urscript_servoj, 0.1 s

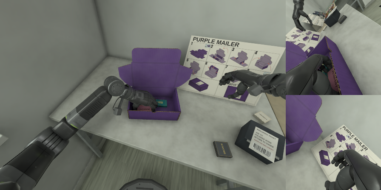R joints 89 82 -86 116 65 -41 30, 503 -339 160, 25 7 -97, 93 25 26, 51, tips 15 14 124, 21 80 126, 4 80 126, -13 80 122, -27 83 109. L joints 46 23 -45 96 68 -71 -45, 478 13 22, 17 -10 -98, -2 99 -10, 76, tips 13 3 124, 22 -88 125, 4 -88 125, -13 -83 122, -28 -85 109. Torso joints 257. Base. Head 3 44. Camera 109 2 544, 67 4 -74, 5 -100 -1
servoj([1.5459, 1.4266, -1.5056, 2.0198, 1.1391, -0.7077, 0.5258]) # right
rq_move(120) # right
set_thumb([0.015, 0.014, 0.124]) # right
set_index([0.021, 0.080, 0.126]) # right
set_middle([0.004, 0.080, 0.126]) # right
set_ring([-0.013, 0.080, 0.122]) # right
set_little([-0.027, 0.083, 0.109]) # right
servoj([0.8068, 0.4042, -0.7846, 1.6716, 1.1917, -1.2433, -0.7817]) # left
rq_move(53) # left
set_thumb([0.013, 0.003, 0.124]) # left
set_index([0.022, -0.088, 0.125]) # left
set_middle([0.004, -0.088, 0.125]) # left
set_ring([-0.013, -0.083, 0.122]) # left
set_little([-0.028, -0.085, 0.109]) # left
set_torso([0.257])
set_base([0.000, 0.000, 0.0000])
set_head([0.0524, 0.7680])

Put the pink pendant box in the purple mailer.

rq_move(119) # right
set_thumb([0.015, 0.013, 0.125]) # right
set_ring([-0.013, 0.081, 0.122]) # right
servoj([0.8065, 0.4042, -0.7840, 1.6708, 1.1934, -1.2426, -0.7831]) # left
rq_move(19) # left
set_thumb([0.015, 0.008, 0.124]) # left
set_index([0.022, -0.096, 0.125]) # left
set_middle([0.004, -0.096, 0.125]) # left
set_ring([-0.013, -0.097, 0.122]) # left
set_little([-0.028, -0.094, 0.107]) # left
set_base([0.000, 0.000, 0.0004])
